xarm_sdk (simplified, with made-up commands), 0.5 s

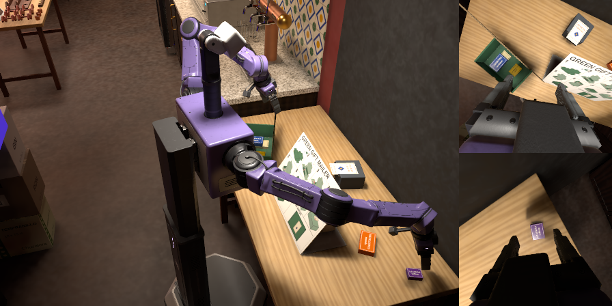R 566 -598 110, 23 -14 -96, -52 -85 0, 72. L 367 140 373, 34 0 -94, 0 -100 0, 90. Base. Camera -374 -1119 1279, 31 72 -62, 91 -41 -3
right.set_servo_cartesian([566.0, -598.0, 110.0, -179.9, -15.8, -31.6])
right.set_gripper_position(653)
left.set_servo_cartesian([367.0, 140.3, 373.4, 179.9, -19.9, 0.0])
left.set_gripper_position(816)
base.move(0.0, 0.0, 0.0)

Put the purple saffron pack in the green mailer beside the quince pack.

right.set_servo_cartesian([563.3, -598.4, 62.8, -179.9, -15.7, -31.6])
left.set_servo_cartesian([367.2, 139.9, 373.4, 180.0, -19.9, 0.0])
